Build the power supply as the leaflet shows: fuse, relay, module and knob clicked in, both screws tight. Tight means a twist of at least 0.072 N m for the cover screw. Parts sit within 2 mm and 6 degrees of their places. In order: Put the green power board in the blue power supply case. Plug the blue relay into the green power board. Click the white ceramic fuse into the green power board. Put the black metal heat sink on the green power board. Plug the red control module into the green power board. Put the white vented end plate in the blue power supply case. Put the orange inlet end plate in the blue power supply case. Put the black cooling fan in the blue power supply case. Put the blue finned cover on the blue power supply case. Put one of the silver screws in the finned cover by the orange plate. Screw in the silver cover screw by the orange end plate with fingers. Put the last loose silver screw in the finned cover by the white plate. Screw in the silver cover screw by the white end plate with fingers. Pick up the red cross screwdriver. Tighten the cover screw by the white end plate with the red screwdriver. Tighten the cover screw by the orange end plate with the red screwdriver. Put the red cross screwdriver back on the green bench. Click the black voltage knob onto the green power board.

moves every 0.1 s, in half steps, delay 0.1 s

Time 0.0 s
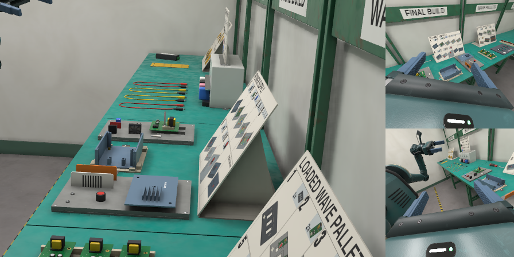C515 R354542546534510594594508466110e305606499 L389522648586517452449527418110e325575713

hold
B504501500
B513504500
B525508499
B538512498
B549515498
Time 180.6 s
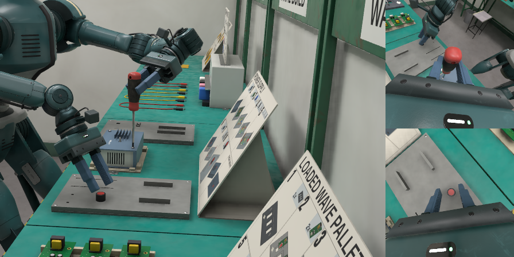C515 R456610530552581474455500411041e358543527 L466568592437554445434500575032e463554686

L489454521501484499500
L482454540500472500500
L479460554499464501500
L473472562499458501500
L465482572500452500500
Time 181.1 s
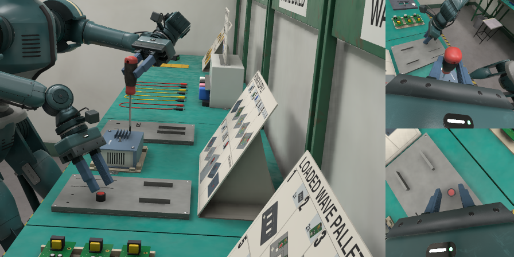C515 R456610529552581474455500411041e358543527 L462559600451555433419500559032e467554701

L461492582501446501500
L457502587500440503500
L455518587499440501500
L458534581499446501500
L469538561500460503500
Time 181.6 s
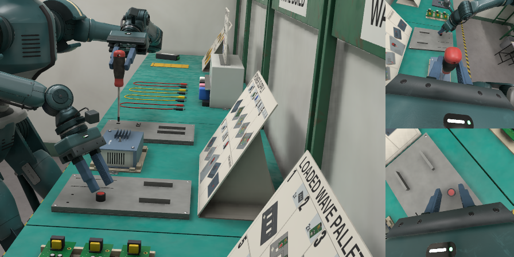C515 R456610530552581474455500411041e358543527 L451561623495554416400501507032e463551741

L481534533500476503500
L492524512
L499512501
hold
hold
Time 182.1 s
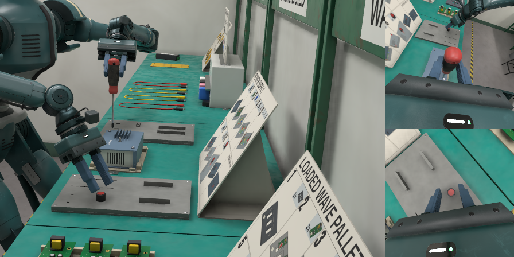C515 R456610529552581474455500411041e358543527 L449566628503554416400500496032e460553746

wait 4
L490500501
L483502499499500499500
L486502499
hold
L500502500
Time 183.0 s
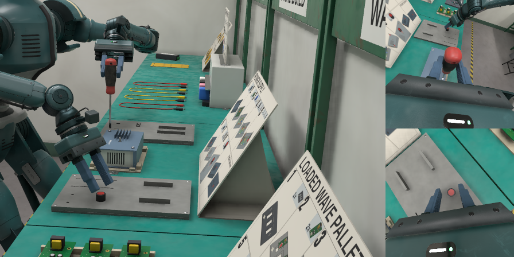C515 R456610529552581474455500411041e358543527 L446566627504554416400501496032e461554745

L500504500
L500506500
L500506500
L500508500
L500508500
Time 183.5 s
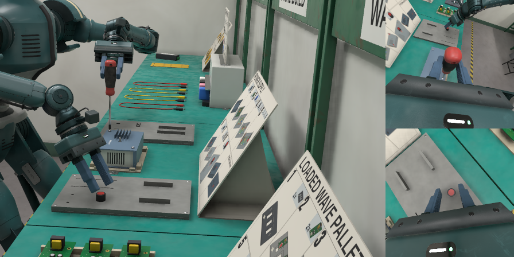C515 R456610529552581474455500411041e358543527 L446567627504554416400501496032e460555745

L499510501
L500512500
L499512499
hold
hold
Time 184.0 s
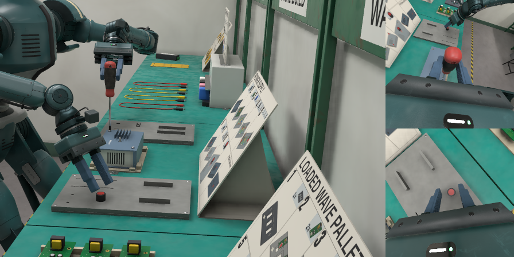C515 R456610530552581474455500411041e358543527 L446568628504553415400501496032e460556745

hold
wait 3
L501514499501508501500
L500516500501518501500
L500518500503532503500
L500518500504544502500
